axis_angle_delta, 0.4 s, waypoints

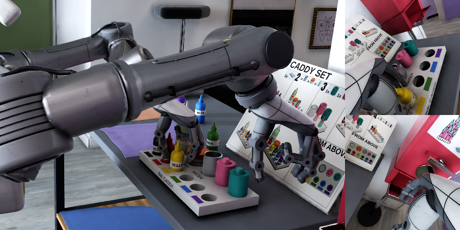R 467 -527 184, 0 0 -100, 97 -26 0, 56, tips 13 15 134, 25 86 135, 7 87 135, -11 44 71. L 472 -152 66, 2 0 -100, -79 61 -1, 40, tips 14 -22 134, 25 -78 135, 6 -79 135, -11 -43 71. Base. Camera -56 -1136 525, 44 85 -31, 90 -44 6

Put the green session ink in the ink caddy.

right position: 0.0 0.0 0.0; gripper: 5.6; thumb: 0.0 0.0 0.0; index: 0.0 0.0 0.0; ring: 0.0 0.0 0.0
left position: 0.6 0.0 5.8; rotation: 0.06 0.09 -0.99 0.5; gripper: 4.0; thumb: 0.0 0.1 0.0; index: 0.0 0.0 0.0; middle: 0.0 0.0 0.0; ring: 0.0 0.0 0.0
